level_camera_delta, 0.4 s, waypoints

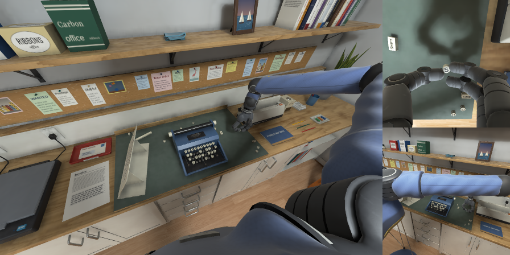R 363 731 695, -1 100 0, 96 1 26, 6, tips 0 -16 158, 15 14 161, -15 11 159. Base. Head -20 45. Camera 795, 0 71 70, 100 0 0

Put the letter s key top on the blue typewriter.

R483491489500500500498t500501500i500496498m500501500 B500500500 E500500
